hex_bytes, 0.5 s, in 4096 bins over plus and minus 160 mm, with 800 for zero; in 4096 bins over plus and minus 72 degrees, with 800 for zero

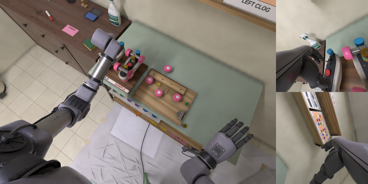R 368 570 44, 82 44 36, 18 -80 57, 96, tips 15 -12 123, 26 105 124, 5 106 125, -16 106 122, -40 102 103. L -158 669 540, -11 99 2, -10 1 -100, 61, tips 15 -8 125, 24 -84 126, 5 -84 125, -11 -40 66, -27 -37 59. Base. Head 33 69. Camera 869, 0 93 36, 100 0 0

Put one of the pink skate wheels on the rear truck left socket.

800800800800800800000800800800800800800800800800800800800800800800CBA8106C88AD6A5AF25F4800800800800800800800800800800800800800800800800800800800800
